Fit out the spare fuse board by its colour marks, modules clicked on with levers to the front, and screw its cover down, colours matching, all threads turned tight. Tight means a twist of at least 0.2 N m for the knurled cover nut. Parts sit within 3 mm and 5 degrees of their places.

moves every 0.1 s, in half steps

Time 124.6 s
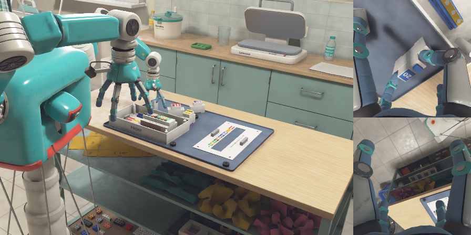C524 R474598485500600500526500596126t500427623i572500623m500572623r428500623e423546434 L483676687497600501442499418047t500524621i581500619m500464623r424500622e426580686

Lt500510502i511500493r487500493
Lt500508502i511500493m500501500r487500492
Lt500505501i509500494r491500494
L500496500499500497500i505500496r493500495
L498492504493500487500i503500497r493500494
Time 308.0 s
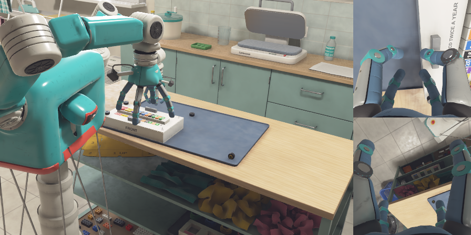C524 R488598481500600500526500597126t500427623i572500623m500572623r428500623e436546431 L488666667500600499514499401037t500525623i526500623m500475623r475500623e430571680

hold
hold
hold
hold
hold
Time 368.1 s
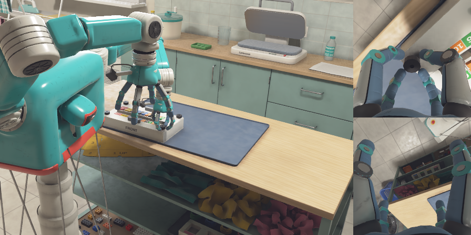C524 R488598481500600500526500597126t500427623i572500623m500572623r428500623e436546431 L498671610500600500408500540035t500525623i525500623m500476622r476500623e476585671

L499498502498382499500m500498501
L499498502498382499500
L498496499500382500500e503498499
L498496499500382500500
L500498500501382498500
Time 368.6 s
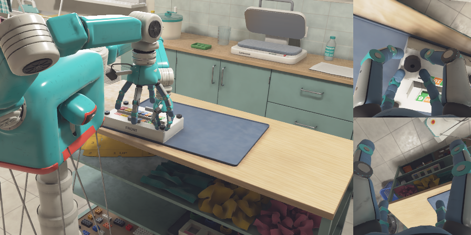C524 R488598481500600500526500597126t500427623i572500623m500572623r428500623e436546431 L498671610500600500424500435037t500525623i525500623m500475623r475500623e475585671

L499500502501380498500
L497498501500382500500
L498496499498382499500e498496499
L500496500499382497500
L498496499500382500500
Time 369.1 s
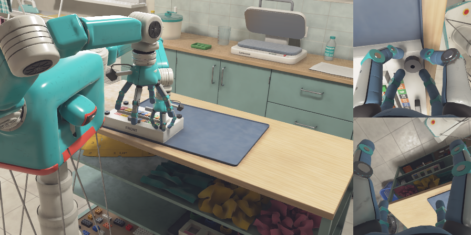C524 R488598481500600500526500597126t500427623i572500623m500572623r428500623e436546431 L498671610501600500525500403037t500525623i525500623m500475623r475500623e475586671

L497498501500380500500
L499498502500380500500
L500498500500382500500
L498498499500382500500e503498499
L498498499501382498500
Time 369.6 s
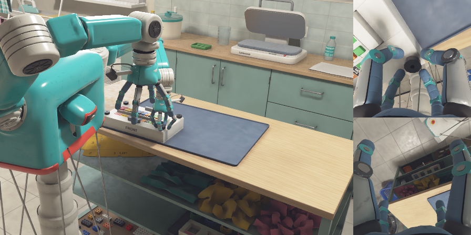C524 R488598481500600500526500597126t500427623i572500623m500572623r428500623e436546431 L498671610500600500598500481037t500525623i525500623m500475623r475500623e475586671

L500496500501382498500
L497498501500382500500
L499498502500380500500
L500496500501380498500e500496500
L497496501501382498500t500497501i496500500m500505500r504500500
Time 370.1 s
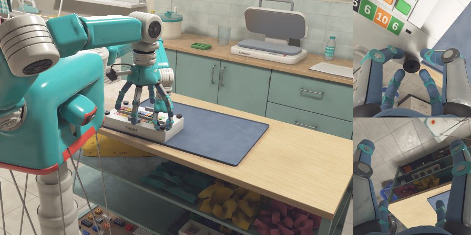C524 R488599481500600500526500597126t500427623i572500623m500572623r428500623e436546431 L498671610500600501560500580037t500525623i525500623m500475623r475500623e475587671

L498496499498382499500t500490501i495500500r505500500
L500498500498388499500t500493500m500505500r505500500
L499498502500430500500t500494500i495500500m500506500r505500500
L500498500500476500500t500497500i495500500m500506500r505500500
L498498499500496500500t500498500i495500500r505500500
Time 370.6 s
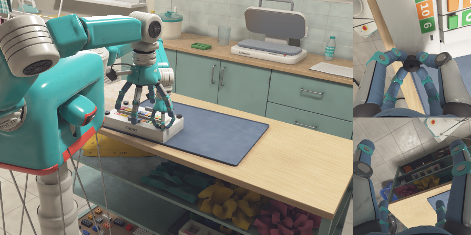C524 R488598481500600500526500597126t500427623i572500623m500572623r428500623e436546431 L498671610500600500499500600023t500517624i519500623m500481624r482500623e475587672

Lt500495497i494500497m500507496r507500497
L497498501500500500500t500489494i487500493m500514492r513500493
Lt500490495i489500494m500513493r512500493
Lt500492496i491500495m500511495r510500495
Lt500491496i490500495m500512494r510500495
hold
L497494501
hold
Lt500490495i489500494m500513493r512500494
Lt500491495i490500495m500512494r511500494
Li489500495m500513493r512500494
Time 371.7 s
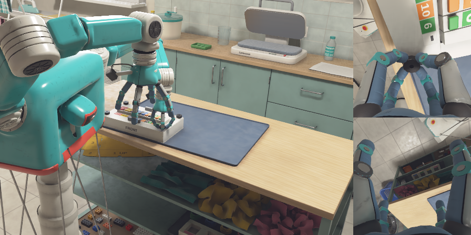C524 R488598481500600500526500597126t500427623i572500623m500572623r428500623e436546431 L498671610500600500499500600020t500516623i517500622m500482623r483500622e475587672

L497494501500526500500t500485492i481500490m500521488r519500489
L497494501500574500500t500479487i474500483m500529481r527500482
L497494501500606500500t500478486i472500481m500530479r528500480e502494496
L497494501500616500500t500479487i473500482m500529480r528500481
L497494501500620500500t500480487i475500483m500528481r527500482
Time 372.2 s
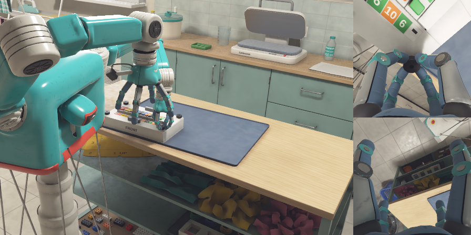C524 R488598481500600500526500597126t500427623i572500623m500572623r428500623e436546431 L498671610500600500563500578018t500515622i516500622m500483622r484500622e475587672

L497494501500620500500
L497494501500620500500
L497494501500618500500e502492496
L497494501500618500500
L496494503500620500500
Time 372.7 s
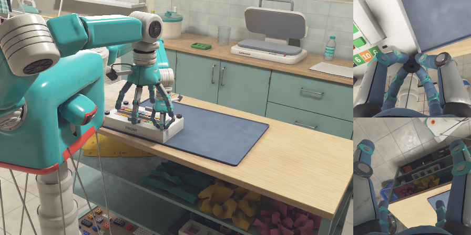C524 R488598481500600500526500597126t500427623i572500623m500572623r428500623e436546431 L498672610500600500599500488018t500515622i516500622m500483622r484500622e475586671

L496494503500620500500
L496494503500618500500
L496494503500618500500
L498494504500618500500e499492497
L498494504500620500500
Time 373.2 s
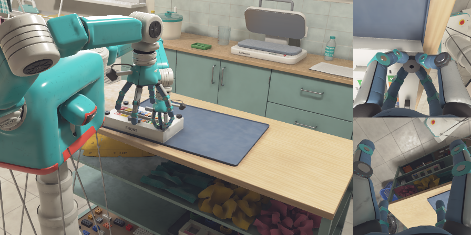C524 R488598481500600500526500597126t500427623i572500623m500572623r428500623e436546431 L498672610500600500522500402018t500515622i516500622m500484622r484500622e475586671

L498494504500618500500
L498494504501618498500
L499494502501618498500
L499494502502618501500e502494496
L499494502502618501500
